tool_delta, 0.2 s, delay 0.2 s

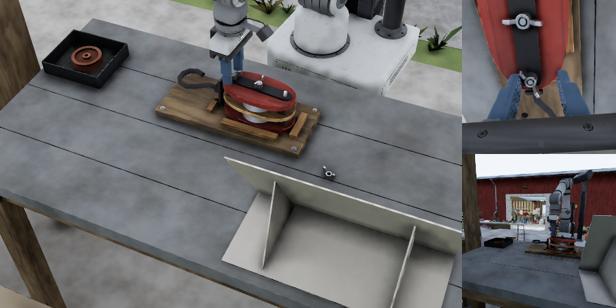R -32 977 1155, 0 100 0, -49 0 -87, 40. Base. Camera 1932, -3 73 68, 100 4 0

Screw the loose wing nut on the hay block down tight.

R496490510500500500499 B500500500
